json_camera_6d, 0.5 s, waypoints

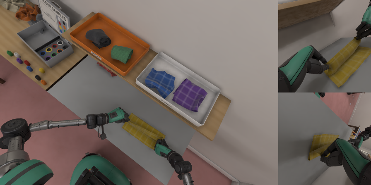R 138 290 889, 17 -42 89, -96 14 25, 0, tips 15 40 125, 17 51 125, 6 45 63, -10 43 56, -22 42 51. L -71 168 910, 46 36 81, -78 61 17, 0, tips 15 -39 125, 17 -52 126, 6 -45 63, -10 -43 56, -22 -42 51. Base. Camera 978, 11 -39 -91
{"right": {"position": [0.138, 0.290, 0.889], "rotation": [0.225, 0.898, 0.378, -0.959, 0.136, 0.249], "gripper": 0.000, "thumb": [0.015, 0.040, 0.125], "index": [0.017, 0.051, 0.125], "middle": [0.006, 0.045, 0.063], "ring": [-0.010, 0.043, 0.056], "little": [-0.022, 0.042, 0.051]}, "left": {"position": [-0.071, 0.168, 0.910], "rotation": [0.431, 0.709, -0.558, -0.777, 0.606, 0.172], "gripper": 0.000, "thumb": [0.015, -0.039, 0.125], "index": [0.017, -0.052, 0.126], "middle": [0.006, -0.045, 0.063], "ring": [-0.010, -0.043, 0.056], "little": [-0.022, -0.042, 0.051]}, "base": [0.000, 0.000, 0.000]}

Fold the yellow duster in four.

{"right": {"position": [0.173, 0.232, 0.875], "rotation": [0.214, 0.877, 0.429, -0.950, 0.086, 0.300], "gripper": 0.000, "thumb": [0.019, 0.072, 0.110], "index": [0.023, 0.021, 0.110], "middle": [0.006, 0.044, 0.063], "ring": [-0.011, 0.042, 0.057], "little": [-0.022, 0.042, 0.051]}, "left": {"position": [-0.034, 0.109, 0.896], "rotation": [0.447, 0.695, -0.563, -0.793, 0.599, 0.109], "gripper": 0.000, "thumb": [0.018, -0.070, 0.111], "index": [0.022, -0.022, 0.110], "middle": [0.006, -0.045, 0.063], "ring": [-0.010, -0.043, 0.056], "little": [-0.021, -0.041, 0.051]}, "base": [0.000, 0.000, 0.000]}
